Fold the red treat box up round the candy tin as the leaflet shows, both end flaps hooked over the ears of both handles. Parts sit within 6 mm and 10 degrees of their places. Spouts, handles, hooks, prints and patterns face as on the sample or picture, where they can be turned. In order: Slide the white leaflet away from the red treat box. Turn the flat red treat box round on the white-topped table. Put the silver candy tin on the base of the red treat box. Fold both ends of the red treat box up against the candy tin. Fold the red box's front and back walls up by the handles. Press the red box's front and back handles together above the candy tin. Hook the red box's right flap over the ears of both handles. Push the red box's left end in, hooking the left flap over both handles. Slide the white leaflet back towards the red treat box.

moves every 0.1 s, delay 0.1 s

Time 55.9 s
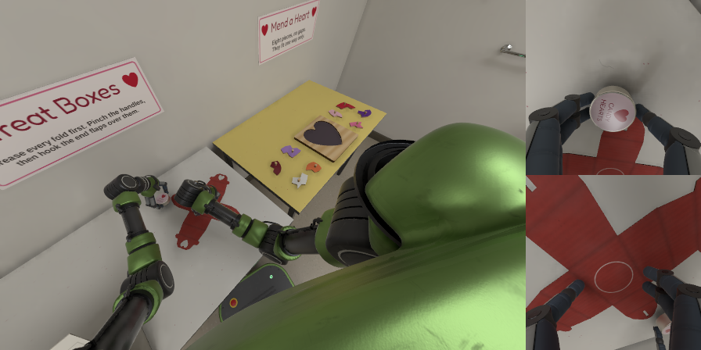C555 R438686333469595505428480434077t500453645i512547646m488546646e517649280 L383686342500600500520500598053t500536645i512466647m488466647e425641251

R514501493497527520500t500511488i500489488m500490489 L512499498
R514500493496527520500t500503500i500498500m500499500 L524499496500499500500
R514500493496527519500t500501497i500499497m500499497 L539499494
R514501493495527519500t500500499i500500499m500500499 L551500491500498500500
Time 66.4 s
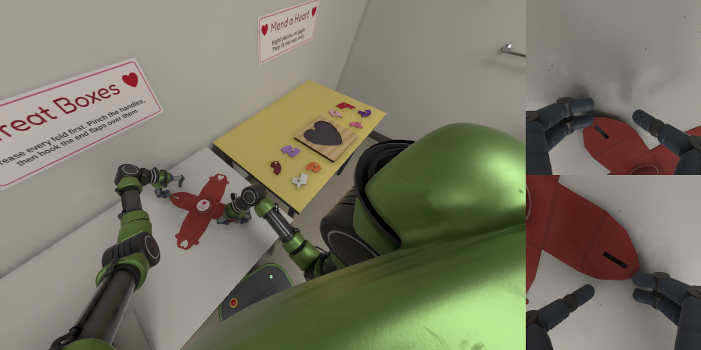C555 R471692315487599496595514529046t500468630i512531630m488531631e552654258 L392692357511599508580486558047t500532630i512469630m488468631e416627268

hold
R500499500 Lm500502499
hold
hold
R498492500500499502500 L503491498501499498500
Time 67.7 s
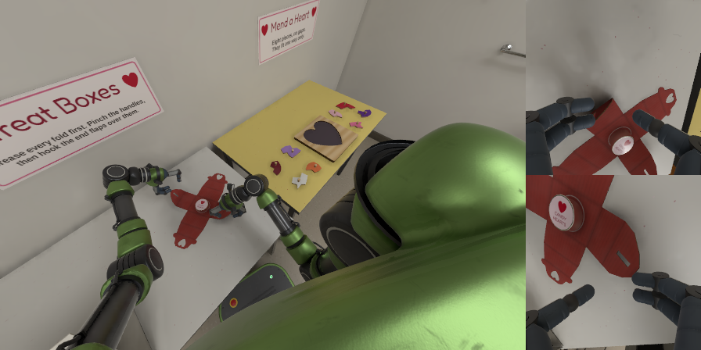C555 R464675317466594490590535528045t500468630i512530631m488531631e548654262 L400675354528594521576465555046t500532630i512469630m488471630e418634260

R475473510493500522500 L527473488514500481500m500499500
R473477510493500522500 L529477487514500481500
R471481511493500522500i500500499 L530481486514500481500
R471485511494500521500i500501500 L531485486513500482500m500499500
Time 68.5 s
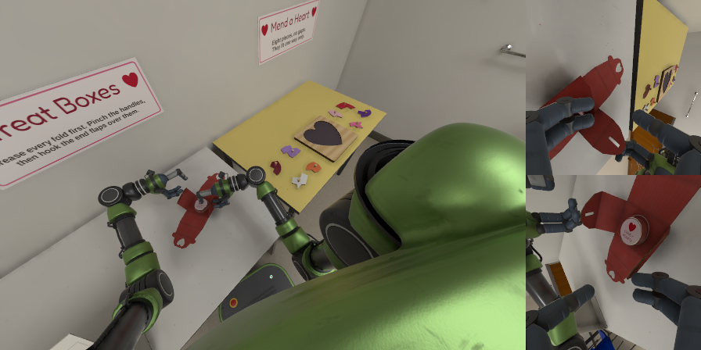C555 R445661324429567478564574520045t500468630i512530630m488531631e543654269 L419661347559568544555426540046t500532630i512469630m488469630e425644245

R486499505 L516499493
R498500500500500500500 L504500498500500500500
R511501496502501495500 L491501503497501504500
R526503491503501490500 L476502508494501508500
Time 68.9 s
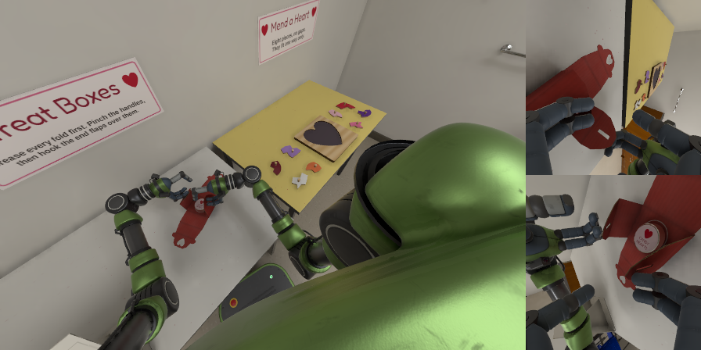C555 R440660326425561476559579518045t500468630i512530630m488531631e541654272 L424660345563561547549421536046t500532630i512469630m488469630e429647241

R536504490505500486500 L465504510491500512500
R543507493505500484500 L458506507490500514500
R544509499505499483500 L456508501490499514500
R540512509505498484500 L461510491490499513500
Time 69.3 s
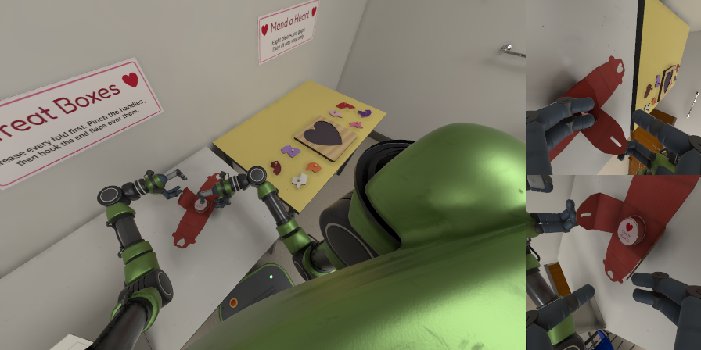C555 R450662323433572480568570521045t500468630i512530630m488531631e544654267 L415662348557572541558430542046t500532630i512469630m488469630e423643247

R532513520505497485500 L469512481491498512500
R521512532505495487500 L480513469491497511500
R511511541504493489500 L491512461493496510500
R502510548504491490500 L501511453493495509500
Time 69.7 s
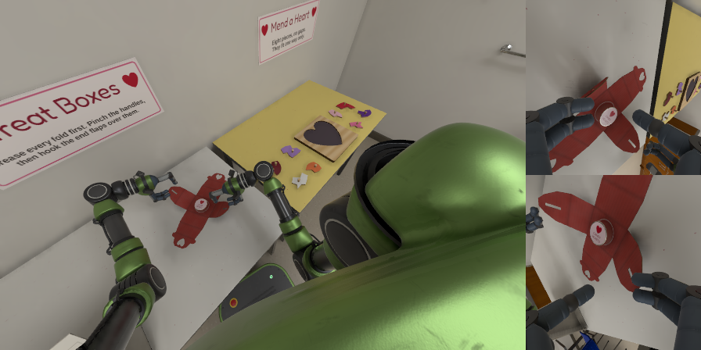C555 R460666327445582482577558526045t500468630i512530630m488531631e543654269 L404665344547581535565442549046t500532630i512469630m488469630e420641248

R496510552504491491500 L507510449494495507500
R492510553504491491500 L510510447494495507500
R490510553504491491500 L512510447494495507500
R487511552505491491500 L514512447494495507500
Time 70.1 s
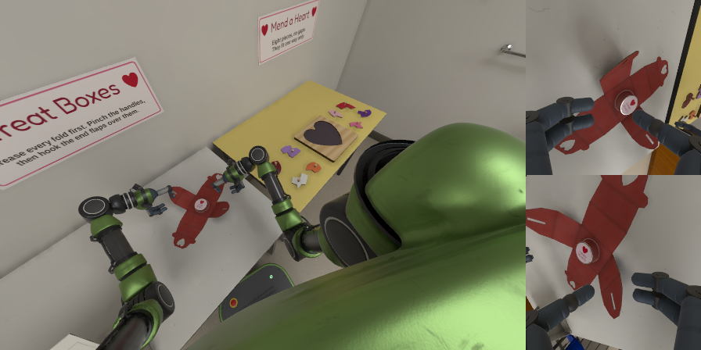C555 R461670342456588481580548536045t500468630i512530630m488531631e535652286 L403669330537588531567452556046t500532630i512469630m488469630e427648236

R483512551505492491500 L516513448493496507500
R479514549505494491500 L518515449493497507500
R477515547506495491500 L520517451492498508500
R475517546506495491500 L521518452492499508500
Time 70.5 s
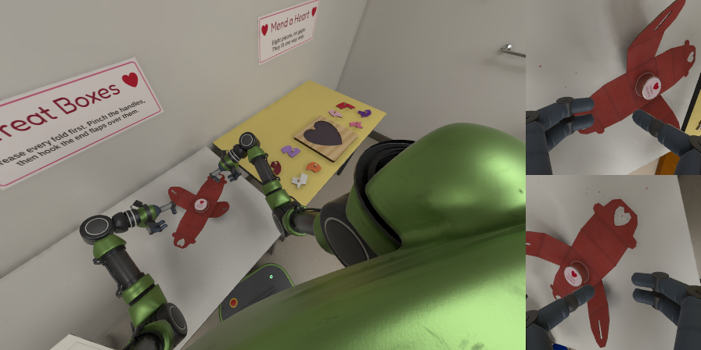C555 R457674360467592481581538545045t500468630i512530630m488531631e526645304 L407674313528592526568462563046t500532630i512469630m488469630e437652224

R473518544507495491500 L522520454492499508500
R471520540507496490500 L525522458492499508500
R470522534507497490500 L527524464491500508500
R472523524507498491500 L526524473492500508500
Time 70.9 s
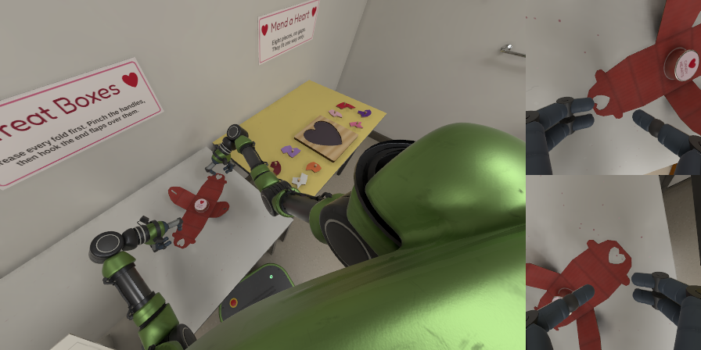C555 R448681376479597486581525553045t500468630i512530630m488531631e516634318 L415681296518597518569475567046t500532630i512469630m488469630e448654212

R476522515506499493500 L523522482494500506500
R484521506 L516521491496500504500
R492519501502500498500 L509520497
R497517499501500499500 L504517500
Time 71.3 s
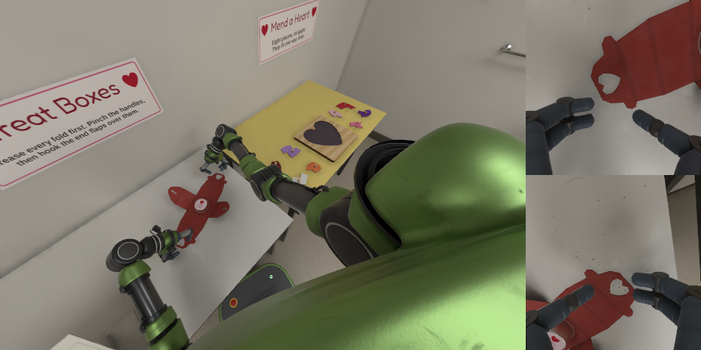C555 R440688383488599492582515555045t500468630i512530630m488531631e507623325 L422688289510599510571485569046t500532630i512469630m488469630e455654203

R500513499 L502513500
L501508500
R501504498 L501504500
hold
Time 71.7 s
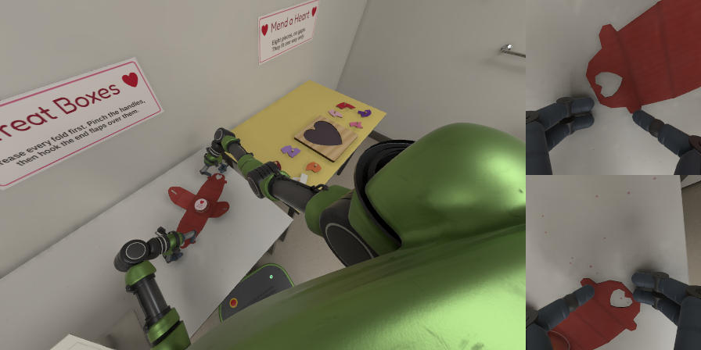C555 R439693383489599492582514556045t500468630i512530630m488531631e506621326 L423693289510599509571486569046t500532630i512469630m488469630e456654202

Ri500501500
Li500500501
Lm500500501
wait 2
R500496499 L500496500
R499492500 L498493500i500501501
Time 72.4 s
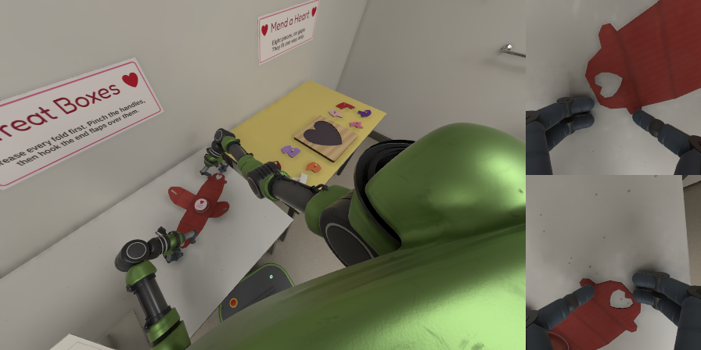C555 R439694383489599493582513556045t500468630i512531630m488531630e506622326 L423694289510599509571486569046t500532630i512469630m488469631e455654202

R495492504500502500500 L492493501
R492495507500503500500 L487495502500501500500i500501500
R491501506500505500500 L487501503i500500499
R493505502500505501500 L492506504500501500500
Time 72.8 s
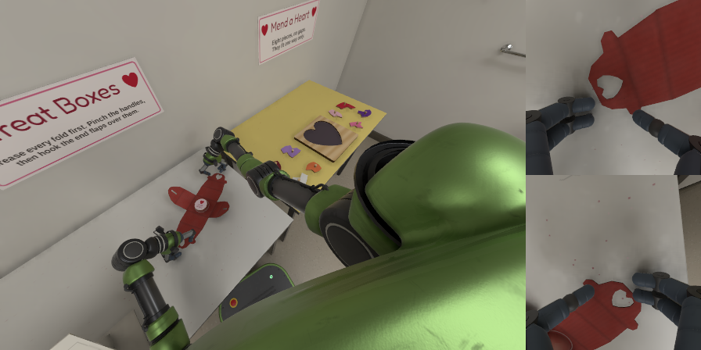C555 R437692384489599492583513554046t500468630i512531630m488531631e505620327 L421692289510599509571486569046t500532630i512470631m488469631e455654204

R496506498500502501500 L498507504
R499503495501499501500 L501504504
R500501494501497500500 L502502504
R500500493500496500500 L502501504
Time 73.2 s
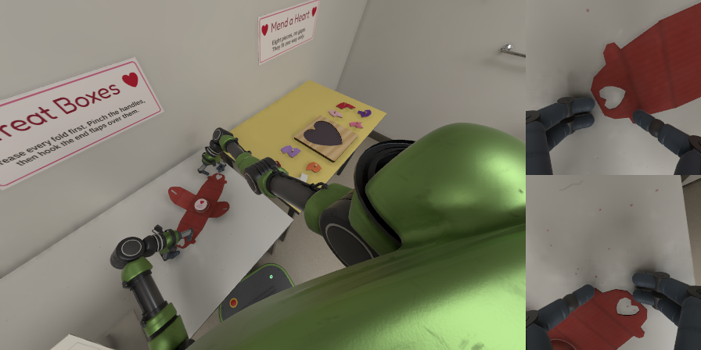C555 R436694385488599493584514552046t500468630i512531630m488531631e504618328 L419694291510599509572486568046t500532630i512469630m488469631e453654206

R500496494 L501497503m500499500
R500493495 L501494502
R501494499 L500494499
R502497502m500497499 L500497495i500503500
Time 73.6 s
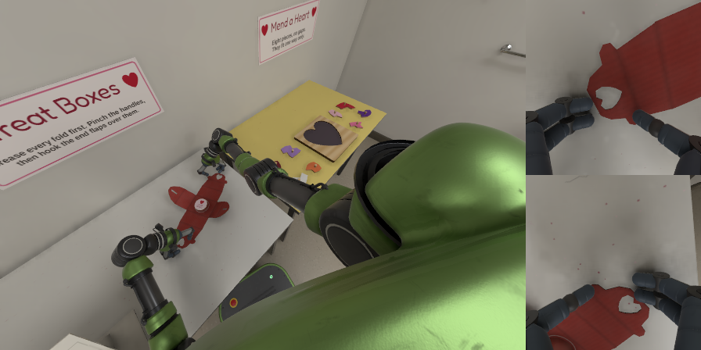C555 R436693383489599493583514555047t500468630i512531630m488533631e504619327 L419693292510599509572487568047t500532630i512467631m488469631e453654206

R502502503500502500500 L500502495
R501505503500504500500 L500505496
R500504500500503500500 L500505499
R500502497500500500500 L501503502
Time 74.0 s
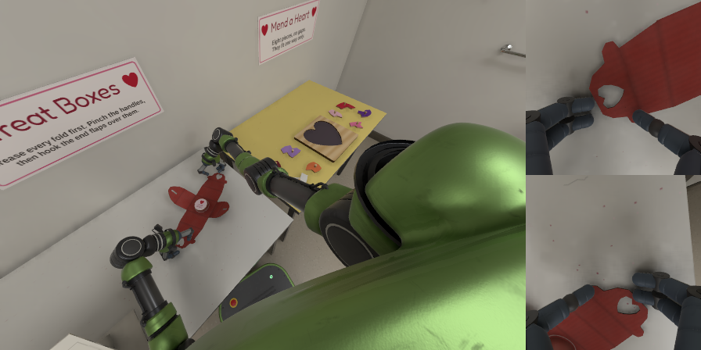C555 R436693384488599493583514553046t500468630i512531630m488531631e503618328 L419693291510599509572486568046t500532630i512469631m488469631e453654206

R500500495
R500500495500497500500m500501501 L502500503i500499500
R500496496i500500501 L501497502
R500492496 L501492502
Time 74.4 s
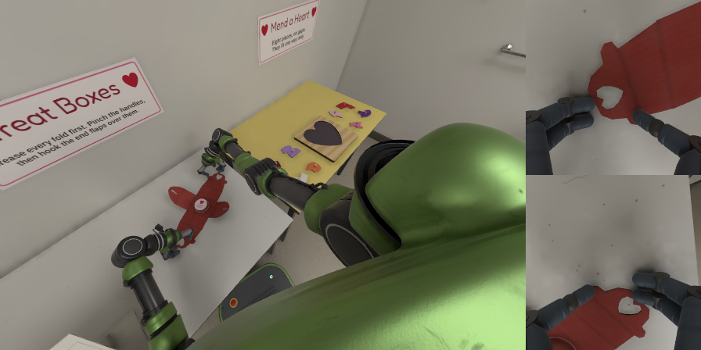C555 R435694384489599493583514553045t500468630i512531630m488530630e503618328 L419694291510599509572486568046t500532630i512470630m488469630e453654206

R500488497 L501488502
R501485497 L501486501
R501488498m500498499 L501489500i500502500
hold
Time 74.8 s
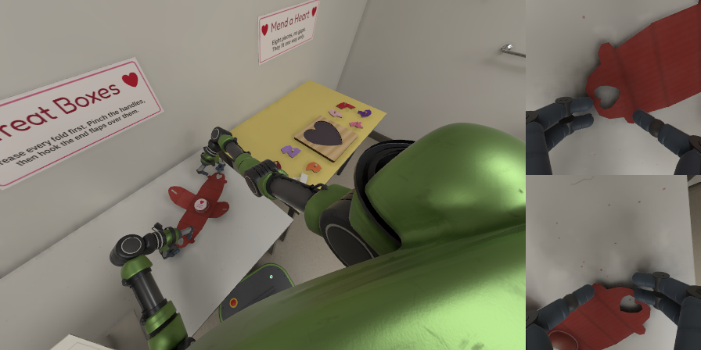C555 R435691383489599492583514555047t500468630i512531631m488533631e504620327 L419691292510599509572486568047t500532630i512467631m488469631e452654207

hold
Rm500498499 Li500503499
Rm500497499
hold
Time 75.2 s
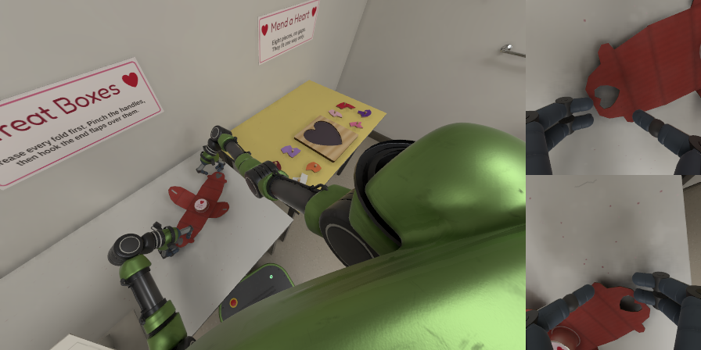C555 R435689383489599492583514555046t500468630i512531631m488532631e504620326 L419690292510599509572486568047t500532630i512467631m488469631e452654207

Li500504499
hold
R501496498m500497499 L501496500
R501491496500501501500 L500491501501501500500
R502484494 L500484503501502499500
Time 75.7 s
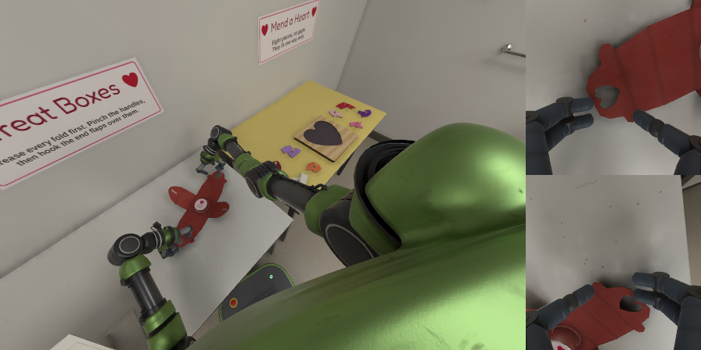C555 R435689383489599492582514555046t500468630i512531631m488532631e504620326 L419689292510599509572486568047t500532630i512468631m488469631e452654207

R502478492499502501500 L501478505i500504499
R501474489499502501500 L501473507501502499500
R500471487m500496500 L502471509
R498471484500502501500 L504470512501502500500i500504500
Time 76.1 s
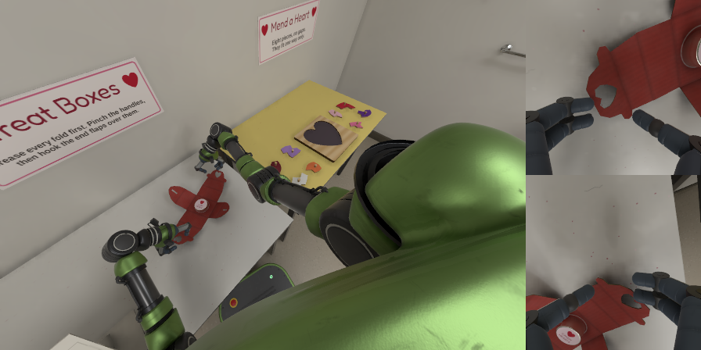C555 R436682381487599492583515553046t500468630i512531631m488532630e506624324 L419682294511599510573485567047t500532630i512469630m488469631e451654209

R497470482 L505470515
R495472480500501500500 L507471517500501500500
R494474479 L508473520
R493478478500500499500 L509477521499500501500
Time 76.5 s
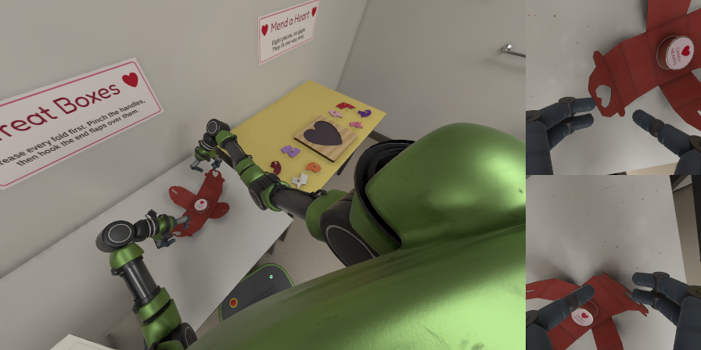C555 R434673375487599493584515552045t500468630i512531631m488529631e507628319 L421673298511599510573485566046t500532630i512471631m488469631e447654214

R492481477501500498500m500499500 L509481521
R493484478502500497500m500500499 L509484521498500502500i500501500
R493488479502500497500 L508488520498500502500i500500499
R494491481502500497500m500501500 L507491518497500503500i500499500
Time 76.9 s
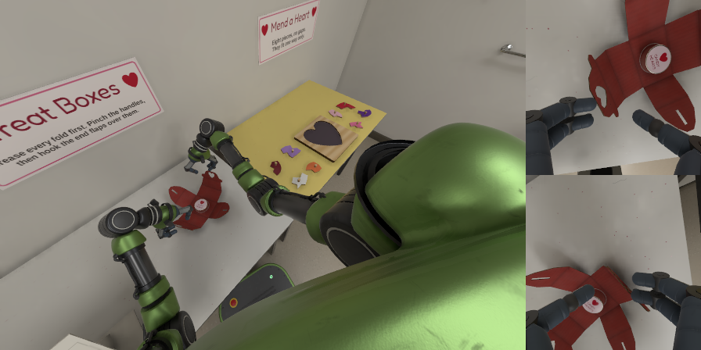C555 R432667368489599494584513553045t500468630i512531631m488529630e506631315 L424667305510599509574487566045t500532630i512471631m488469631e444653221

R494494483502500497500m500501500 L507494515498500503500
R498496492500500499500m500501500 L504497507500500501500i500499500
R503499504498500503500m500501500 L499499494503500497500i500499500
R508502519495500508500 L492503479507500493500
